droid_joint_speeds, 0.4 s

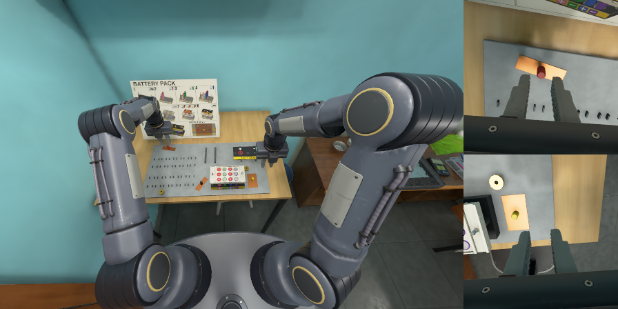R joints -27 32 -22 109 -13 44 17, 429 -157 139, 0 0 -100, 1 -100 0, 23. L joints 5 60 -13 56 -9 61 -3, 623 316 64, 0 0 -100, 8 -100 0, 24. Torso joints 538. Base. Camera 47 -1 742, 58 -2 -81, -3 -100 0

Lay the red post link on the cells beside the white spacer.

[0.00, 0.00, 0.00, 0.00, 0.00, 0.00, 0.00, 0.79, 0.01, 0.05, 0.00, 0.00, 0.00, -0.05, 0.00, 0.78, 0.000, 0.000, 0.000, 0.000]
